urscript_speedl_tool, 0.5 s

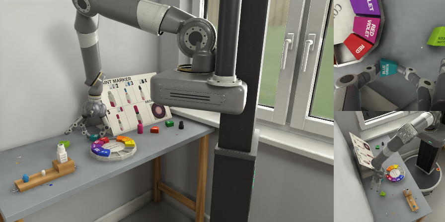R -355 510 1168, -10 99 0, -99 -10 2, 37, tips 0 -33 176, 30 121 161, 0 27 178, -30 120 161. Camera 541, 0 31 95, 100 -1 0

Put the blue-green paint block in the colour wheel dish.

speedl(in_tool([0.056, -0.033, -0.102, -0.03, -0.05, 0.40]), a=5)
rq_move(218)
set_thumb([0.000, 0.000, 0.000])
set_index([0.000, -0.019, 0.013])
set_middle([0.000, -0.002, -0.001])
set_ring([0.000, -0.023, 0.015])
